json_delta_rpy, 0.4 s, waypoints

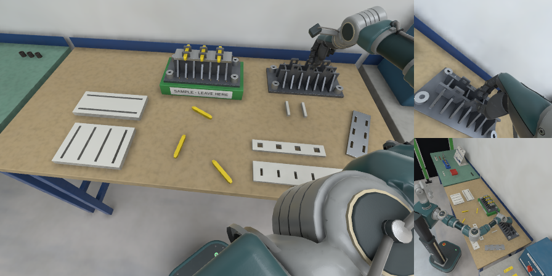R 395 -728 111, 5 -7 -100, 75 -66 8, 15, tips 14 33 125, 23 61 126, 6 64 126, -10 41 66, -21 39 59. Base. Head -35 56. Camera 109 -47 542, 46 -32 -83, -57 -82 0

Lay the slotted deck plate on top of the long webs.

{"arm": {"position": {"x": 0.6, "y": 0.5, "z": 3.7}, "rotation": {"roll": 2.9, "pitch": 2.8, "yaw": 0.0}, "grip": 0.14, "thumb": {"thumb_x": 0.0, "thumb_y": 0.1, "thumb_z": 0.1}, "index": {"index_x": -0.3, "index_y": 0.1, "index_z": 0.0}, "middle": {"middle_x": 0.0, "middle_y": -2.2, "middle_z": -0.6}, "ring": {"ring_x": 0.0, "ring_y": 0.0, "ring_z": -0.5}, "little": {"little_x": 0.3, "little_y": 0.1, "little_z": 0.2}}, "base": {"forward": -0.1, "left": 0.0, "turn_left": 0.0}}
